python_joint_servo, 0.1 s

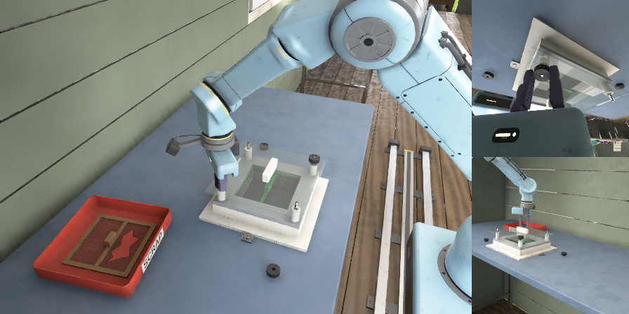R joints -18 42 -28 95 10 57 104, 604 2 97, 0 1 -100, 65 -76 -1, 25. Torso joints 488. Base. Camera 337 546 585, 31 -75 -58, -92 -38 0
arm.servo_j([-0.319, 0.738, -0.486, 1.662, 0.171, 1.001, 1.816])
arm.gripper.move(0.025)
torso.move(0.488)
base.move(0.000, 0.000, 0.000)

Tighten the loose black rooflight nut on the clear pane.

arm.servo_j([-0.360, 0.748, -0.552, 1.672, 0.226, 1.014, 1.987])
arm.gripper.move(0.000)
